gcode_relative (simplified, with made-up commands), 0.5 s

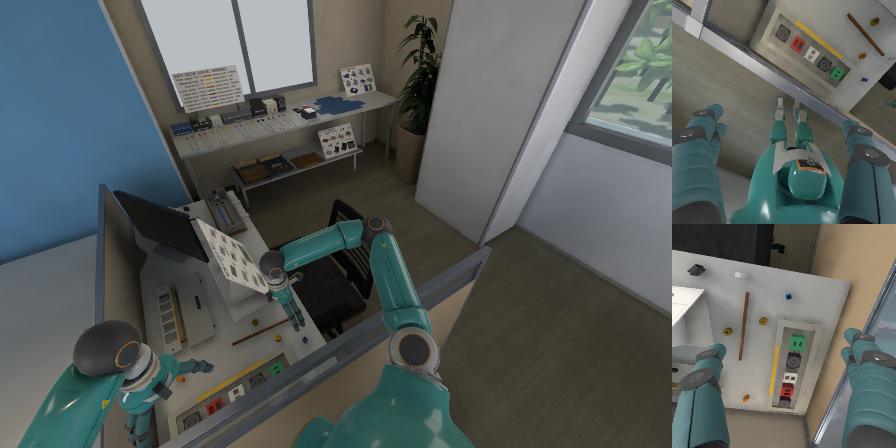R 443 -276 1000, 0 -1 -100, -95 30 0, 126, tips 0 -75 146, 12 74 147, -12 74 147. L 405 75 1210, 0 0 -100, 0 -100 0, 126, tips 0 75 145, 12 -74 147, -12 -74 147. Base. Camera 39 77 1815, 37 -65 -66, -88 -48 -3

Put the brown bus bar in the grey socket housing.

T1 G91 G1 X16.5 Y3.1 Z-33.4 A0.0 B-0.1 C10.5 S109.3
T1 M100 (thumb) 0.0 12.0 0.0
T1 M100 (index) 0.0 -11.8 0.0
T1 M100 (middle) 0.0 -11.8 0.0
